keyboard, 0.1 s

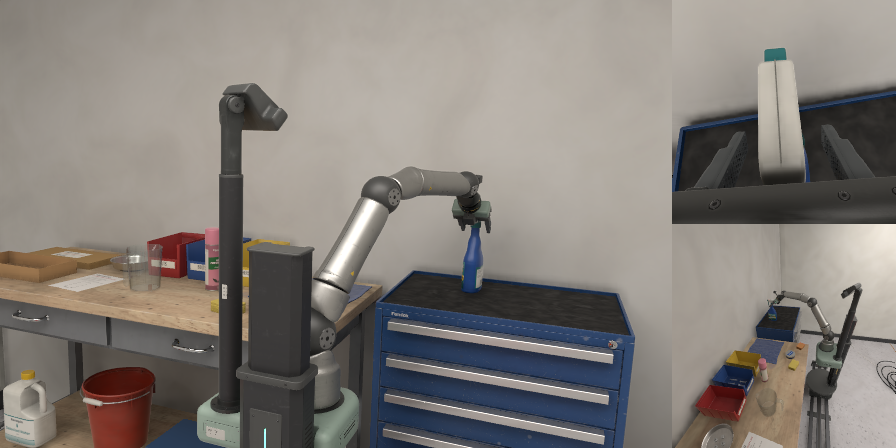R 459 280 1847, 34 67 66, 89 0 -45, 70. Base. Camera 1446, 0 15 99, 100 -3 0

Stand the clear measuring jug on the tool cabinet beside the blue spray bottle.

> a1 r1 s1
